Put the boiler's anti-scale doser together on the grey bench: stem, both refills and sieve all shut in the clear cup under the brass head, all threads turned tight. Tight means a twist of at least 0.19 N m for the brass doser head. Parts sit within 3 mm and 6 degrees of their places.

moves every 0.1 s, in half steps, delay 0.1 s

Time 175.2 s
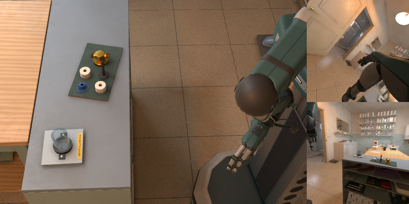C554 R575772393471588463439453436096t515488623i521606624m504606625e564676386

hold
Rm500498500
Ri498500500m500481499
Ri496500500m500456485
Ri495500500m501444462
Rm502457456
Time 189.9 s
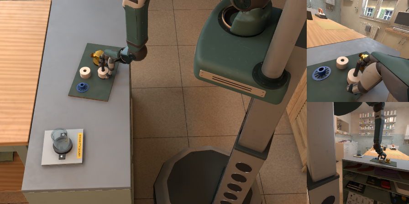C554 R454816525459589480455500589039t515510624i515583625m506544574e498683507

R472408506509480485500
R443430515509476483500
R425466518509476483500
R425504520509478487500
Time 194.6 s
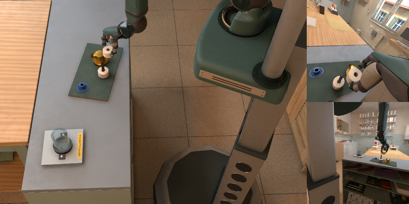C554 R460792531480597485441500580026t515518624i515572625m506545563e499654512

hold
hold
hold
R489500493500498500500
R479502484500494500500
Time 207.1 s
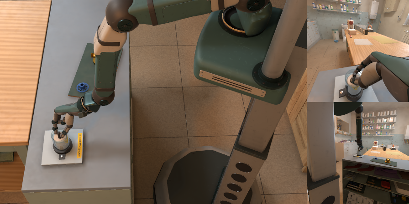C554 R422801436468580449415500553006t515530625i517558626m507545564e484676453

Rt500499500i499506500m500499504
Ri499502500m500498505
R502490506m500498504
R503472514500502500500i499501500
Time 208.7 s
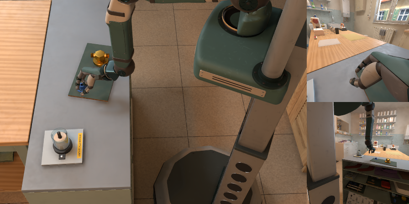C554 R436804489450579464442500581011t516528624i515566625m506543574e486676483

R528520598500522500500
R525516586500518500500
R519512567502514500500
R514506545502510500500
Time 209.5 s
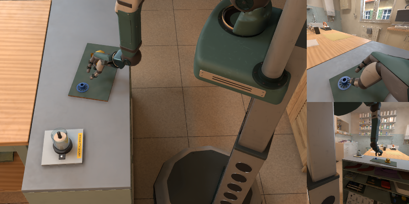C554 R442809513445579474457500590011t516528624i515566625m506543574e493681499

hold
hold
R494504496500498500500t500494500i500506500
R485514493
R469534484500494500500
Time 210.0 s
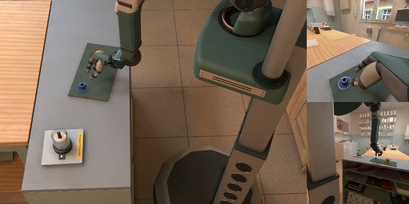C554 R441809513444579473457500590015t515526624i515568625m506543574e493682498

R458550477500492500500
R462550479500492500500
R475538486
R488522495
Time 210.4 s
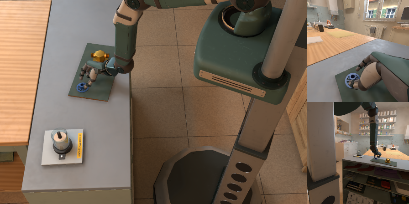C554 R434819509446579471452500588020t515522624i515572625m506543574e494692494

R496512498
R498504500
R500502500
hold
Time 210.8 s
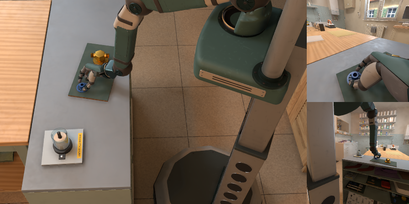C554 R433821508446579470452500588020t515522624i515572625m506543574e495696492

hold
Rt500512500i500489500
hold
Rt499508500i500491500
Rt500504499i500496499
Rt500507497i501493497m500500497
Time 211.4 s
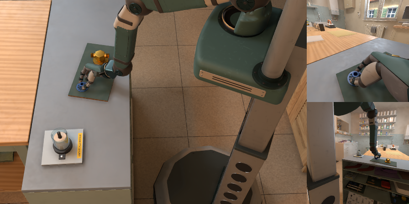C554 R433821508446579470452500588008t515531625i515564626m506543574e495696492

Rt501510497i501490497
R500492498m500500497
R500476494502498500500t501510497m500500497
R496462478502494500500m500500497
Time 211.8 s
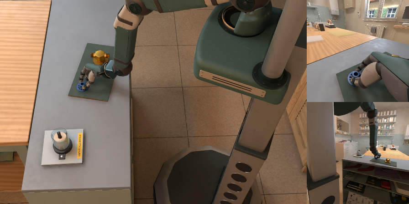C554 R433821508446579470452500588007t515531624i515563625m506544571e495695492

R492454452500490500500m500500497
R488454427500486500500i502490497m500500497
R483456409500482500500
R482460399500480500500t501509498m500500497
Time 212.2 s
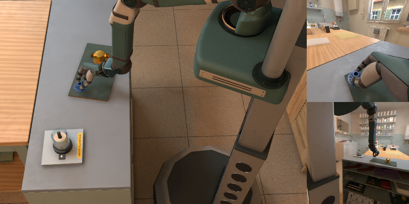C554 R432812500448579467446499584006t515532624i515563625m506544568e490686489

R481460395498478500500
R481460393498478500500i501491497m500500497
R481460393500478500500
R481462393500478500500
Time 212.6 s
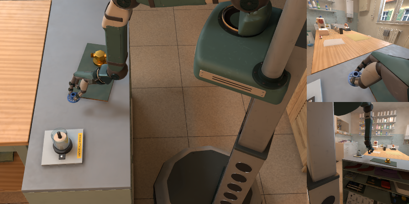C554 R428803479453579460435500576007t515531624i516563625m506544565e485677478

R481462395498478500500t501510497m500501499
R481462395498480500500
R481462393500480500500
R484466397500480500500
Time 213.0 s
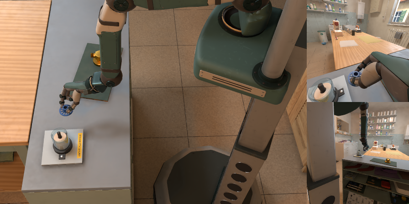C554 R425795458460579453424500565007t515532624i516563625m506545563e483669465

R484474407500482500500
R488488427500486500500
R494504452500492500500
R498512474498496500500
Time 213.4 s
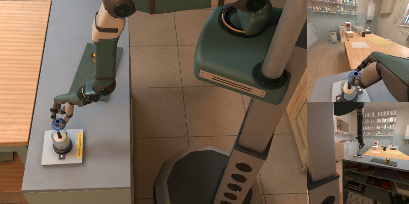C554 R422790439466579449416499555007t515532624i516563625m506545563e483665455

R499512490
hold
hold
R502502500
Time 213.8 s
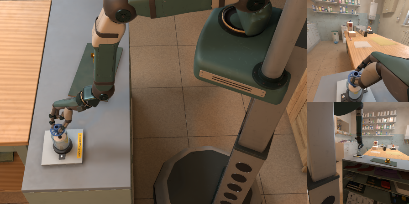C554 R422792436467579448416500554007t515532624i516563625m506545563e484667453

hold
R500500500
hold
hold
R504506498
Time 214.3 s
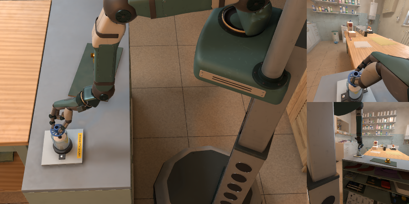C554 R422792436467578448416500553007t515532624i516563625m506545563e484667453

R504510496502498500500
R504512496
R500512496504496498500
R498514498510492495500
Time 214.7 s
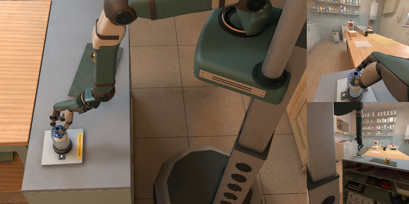C554 R422794435467579448415499553007t515532624i516563625m506545563e484669452

R498512498513490493500
R500510500511490493500
R500508500508494495500
R498508498
